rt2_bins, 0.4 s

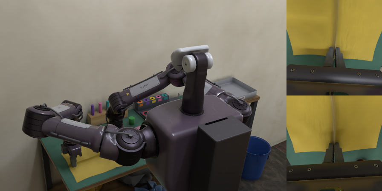R 477 90 14, 0 0 -100, 100 4 0, 3. L 470 300 14, 0 0 -100, -100 -3 0, 4. Base. Camera -713 619 1038, 76 -43 -49, -47 -88 4

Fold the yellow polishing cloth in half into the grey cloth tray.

0 128 128 128 128 128 128 254 129 128 127 128 128 128 255 128 128 128
